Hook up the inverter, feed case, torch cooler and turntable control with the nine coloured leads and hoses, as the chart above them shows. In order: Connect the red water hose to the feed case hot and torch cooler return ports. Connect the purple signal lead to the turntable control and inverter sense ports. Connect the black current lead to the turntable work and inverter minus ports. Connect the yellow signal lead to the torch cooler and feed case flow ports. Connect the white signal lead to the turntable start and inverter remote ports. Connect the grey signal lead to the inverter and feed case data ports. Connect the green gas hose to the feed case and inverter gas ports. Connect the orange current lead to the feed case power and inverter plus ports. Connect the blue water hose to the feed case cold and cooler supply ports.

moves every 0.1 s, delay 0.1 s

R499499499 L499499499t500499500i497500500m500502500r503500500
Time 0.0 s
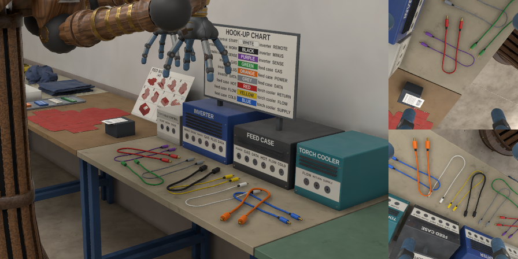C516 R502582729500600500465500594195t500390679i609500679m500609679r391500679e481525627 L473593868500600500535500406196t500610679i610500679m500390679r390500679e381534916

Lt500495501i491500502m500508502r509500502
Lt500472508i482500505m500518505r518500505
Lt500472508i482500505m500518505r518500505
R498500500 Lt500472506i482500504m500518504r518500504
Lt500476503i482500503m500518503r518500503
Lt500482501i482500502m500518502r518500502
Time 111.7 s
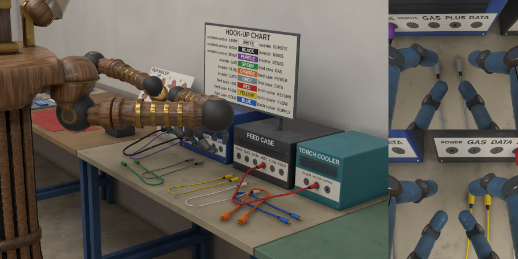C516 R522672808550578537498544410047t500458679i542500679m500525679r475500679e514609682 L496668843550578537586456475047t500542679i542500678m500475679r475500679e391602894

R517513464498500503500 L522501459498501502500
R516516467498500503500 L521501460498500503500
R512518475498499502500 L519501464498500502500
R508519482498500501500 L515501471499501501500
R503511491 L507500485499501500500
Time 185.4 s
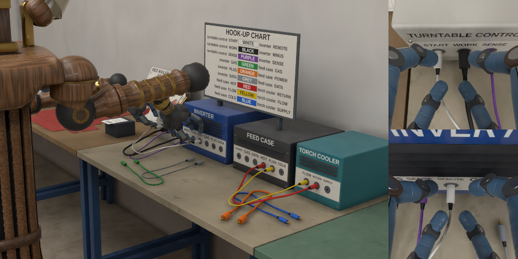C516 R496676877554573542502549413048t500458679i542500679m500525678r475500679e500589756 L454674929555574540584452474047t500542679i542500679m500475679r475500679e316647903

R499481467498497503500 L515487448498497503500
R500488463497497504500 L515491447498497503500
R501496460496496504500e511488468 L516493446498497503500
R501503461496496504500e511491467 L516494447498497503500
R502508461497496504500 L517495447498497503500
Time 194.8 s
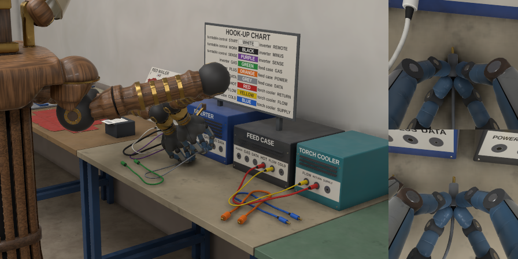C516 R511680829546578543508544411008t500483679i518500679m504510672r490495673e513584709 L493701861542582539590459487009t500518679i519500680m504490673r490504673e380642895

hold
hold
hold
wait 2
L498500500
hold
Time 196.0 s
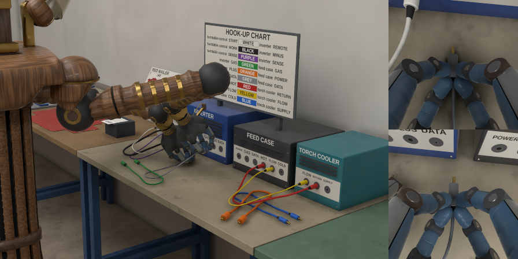C516 R511680829546578543508544411008t500483679i518500679m504510672r490495673e513584709 L493701861542582539590459487010t500518679i518500678m504489673r489504673e379642895

R501491497501502499500 L498485499t500496499i495501498
R502488495 L498478498
R503486495500501500500 L498472498501501499500
R505483494500502499500 L497464497501502499500
R506480493500503499500 L497457496501502499500
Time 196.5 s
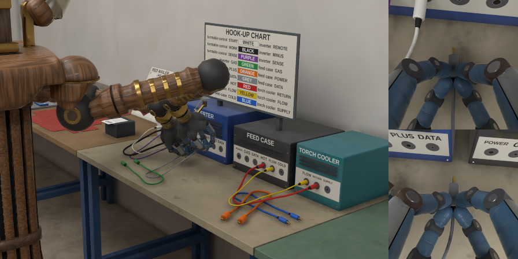C516 R512674827548577542506545411008t500483679i518500679m504510672r490495673e512579706 L492691860544581539590459486009t500517679i517500678m504489673r489504673e380635897

R507475491500503500500e497490488 L497454496501502499500
R507472490500503500500e501501482 L497453496502503498500
R508471489500503500500e500500484 L498453497502503498500
R509471490500503500500e498494486 L498454497502503498500
R508472491500503499500e501503486 L498455497502503498500
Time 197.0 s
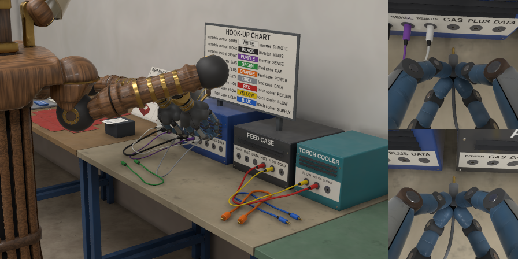C516 R517660822550577540501545411008t500483679i518500679m504510672r490495673e510575697 L491666858548579539588456480009t500517679i517500678m504489673r489504673e380622899

R506475492500503499500e502507489 L498459497502503498500
R504485494e501504494 L499475498501502499500
R501494498
hold
hold
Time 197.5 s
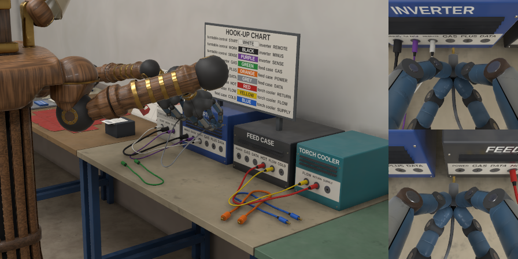C516 R520652819552577538498545411008t500483679i518500679m504510672r490495673e510576694 L491652857551577538586455476009t500517679i517500678m504489673r489504673e380616900

hold
hold
R498499499
hold
hold
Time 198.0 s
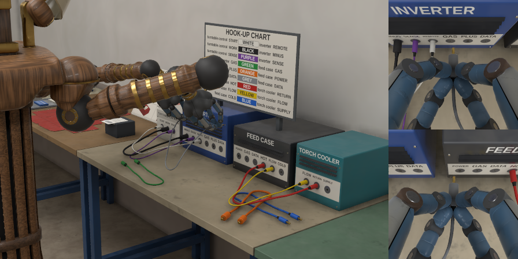C516 R519652819552576538498545411008t500483679i518500679m504510672r490495673e510576694 L491652857551577538586455476009t500517679i517500678m504489673r489504673e380616900

hold
hold
hold
hold
hold
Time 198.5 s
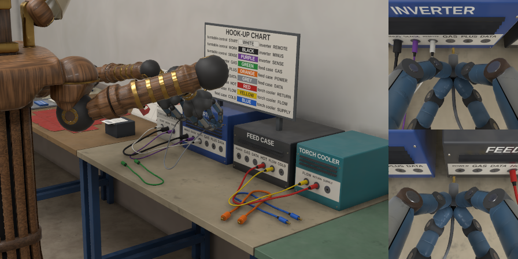C516 R519652819552576538498545411008t500483679i518500679m504510672r490495673e510576694 L491652857551577538586455476009t500517679i517500678m504489673r489504673e380616900

hold
hold
hold
R500499497 L501499497
R509500484 L509499484500501499500
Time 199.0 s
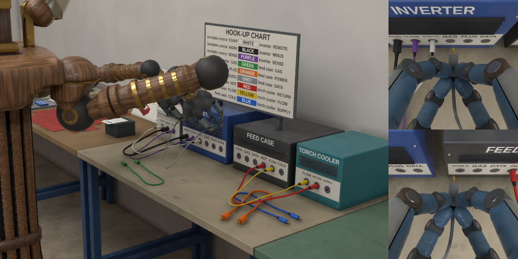C516 R519652819552576538498545411008t500483679i518500679m504510672r490495673e510576693 L491652857551577538586455476009t500517679i517500678m504489673r489504673e381616900

R520502469 L518500470
R528506460 L526504462
R532511460501499501500 L529510462500500501500
R533522470e497517466 L528522474498500503500
R531531482 L525532489497500504500
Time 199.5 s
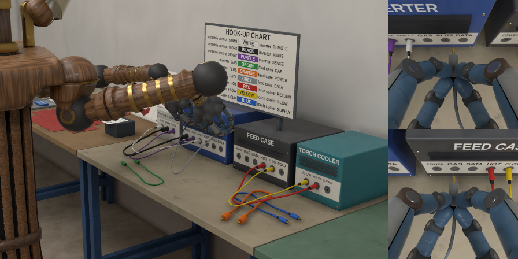C516 R533656801551577539499546411008t500483679i518500679m504510672r490495673e508581672 L504656841551578537586455475009t500517679i517500678m504489673r489504673e399617889

R525539496500499499500 L520539506497500503500
R520544505 L515541515497501502500e499527497
R516544509500499499500 L512540517497501502500e496526499
R513540509 L510537514
R510532506 L508529510
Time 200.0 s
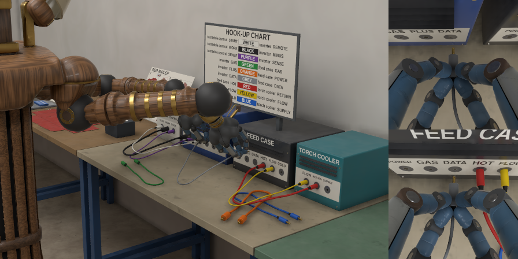C516 R546679801551577540500546411008t500483679i518500679m504510672r490495673e512598673 L514677845545583533589460477009t500517679i517500678m504489673r489504673e401628886

R506522505 L505521507
R501511503 L501510505
hold
L498499501500500500500
R499499500
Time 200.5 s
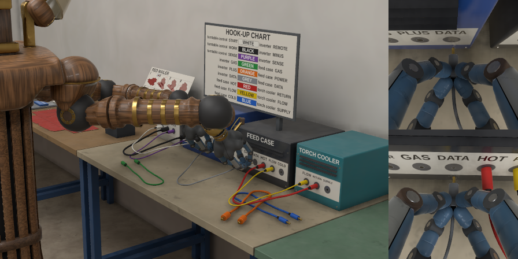C516 R548688803551576540501546411008t500483679i518500679m504510672r490495673e513603675 L516685847546582533589460477009t500517679i517500678m504489673r489504673e400631885

hold
hold
R499498501
R499498502
hold
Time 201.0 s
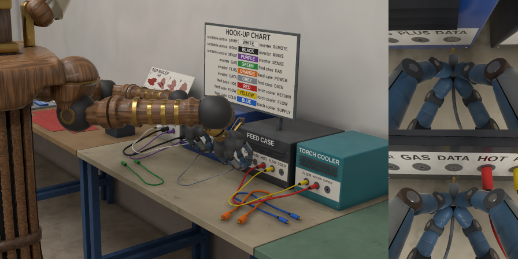C516 R549688803551576540501546411008t500483679i518500679m504510672r490495673e513603675 L516685847546583533589460477009t500517679i517500678m504489673r489504673e400631885

hold
hold
R502498502 L502500503499500500500
R506498504500499500500 L506501507499499500500
R505498504 L505501506
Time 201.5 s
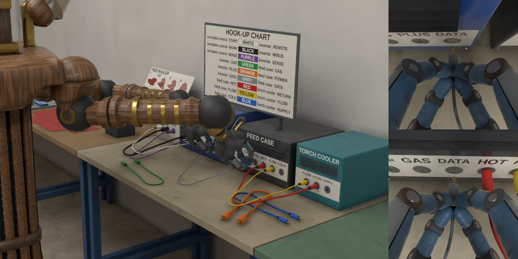C516 R550687804551576540501546411008t500483679i518500679m504510672r490495673e513603676 L518686849545583533589460478009t500517679i517500678m504489673r489504673e401631885

R503498503 L503499503
R501498503500500500500 L502498502
R501498503 L501499502501500499500
R501499502 L500502501503500495500
R501499502 L499504500506500492500t500501500i501499502
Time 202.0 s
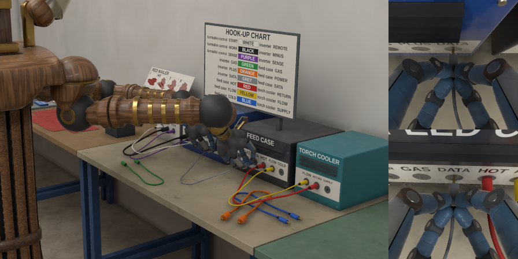C516 R552687805550577540501546411008t500483679i517501679m504510672r490495673e513603677 L520686850547581535588458478007t500516678i516501678m503490672r490504673e401631885

L499504501505500494500i502498503
Rt500500501i500499501 Li502497503
Rt500499501i500498501 Li502497502m496509494
Ri499497501 Li500499500
R501499501500501500500 L500498502i499501498
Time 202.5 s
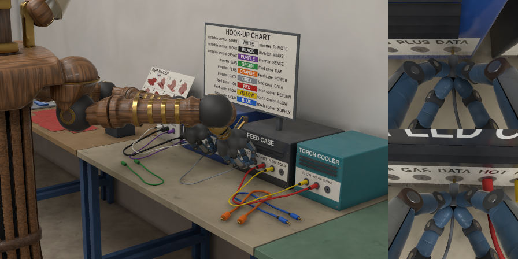C516 R552687806550577540501546411009t500482680i518500680m504510672r490495673e513603677 L520687850551577538586455476009t500518679i519498681m503490672r490504673e400633885

R503499502499501500500t500501499i498496499e501495507 L502497503499500501500
R505497504499500501500t500503498i498496498e501494510 L505495506498500502500
R508495506499500501500 L507494509498500502500
R510493508 L508493510
R513493509t500500501i500502500 L510493512i500501500
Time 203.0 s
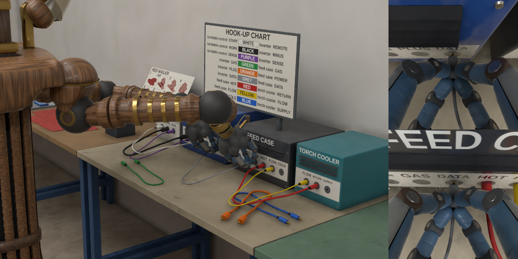C516 R554686807549578538500544410009t500484678i516497678m501513673r488497674e513600680 L521685851549579536587457476011t500518678i518499679m500487674r487501674e401632885

R515493510t500499501 L512493514
L511496512
L507499509
R503502501 L501502503502499497500
R497506498 L496506499503499496500
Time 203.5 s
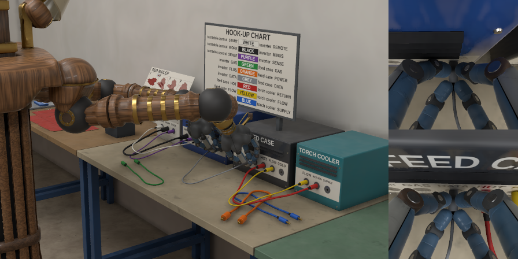C516 R555685808549579538499544410013t500483679i517500679m498516675r484500676e513600682 L523684852549580536587457477015t500518678i518500679m498483675r483498676e402631885

R494507496504500495500 L494506497505500493500
R494504496506500492500 L493504496506500491500
R495501497505500494500 L495501497504500494500
R497499499502500497500 Lm496509494
Ri500499500 Lr508495495
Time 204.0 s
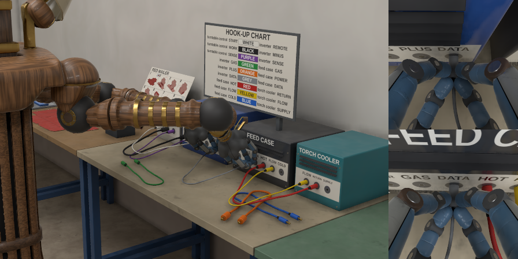C516 R554687807554572543503549413009t500482679i517500679m503511672r490495673e513606677 L521687851556572541583451474009t500518678i518500679m503490672r489504674e399634886

hold
Ri499499500
hold
Lt500511499i507500500m500493500r493500500
Rm494492495
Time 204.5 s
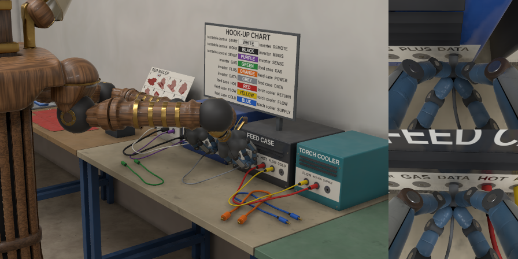C516 R554687807555572543503549413008t500482679i517499679m503510672r490495673e513606677 L521687851556572541583451474011t500519678i518500679m503489672r489504673e399634886

Lt500511499i507500500m499493500r493499500
Lt500515501i507500500m499493500r493499500
Lt500514502i507500500m498489505r489498504
Li507500499m498492505r492498505
Li507500499m499498503r497498503
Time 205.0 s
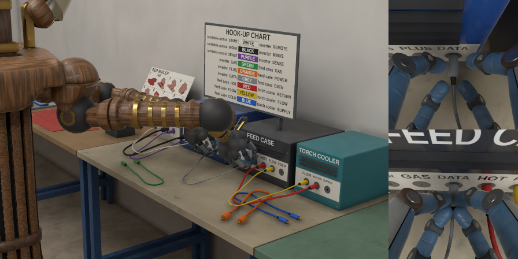C516 R554687807555572543503549413008t500482679i517499679m503510672r490495673e513606677 L521686851556572541583451474046t500541679i529500678m501476675r475502676e399634886

Li508500500m499500503r500498503
Li510500501m500500502
Li509500501
Lm500500501
hold
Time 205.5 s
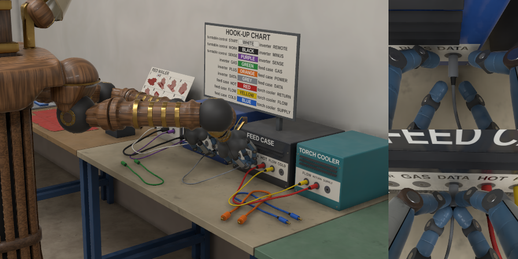C516 R554687807555572543503549413008t500482679i517499679m503510672r490495673e513606677 L521686851556572541583451474048t500542679i541500679m500475679r475500679e399634886

hold
hold
hold
L498499501
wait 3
Rt500490499i507500500m500507500r493500500
hold
Rt500489499i507500500m499507500r493501500
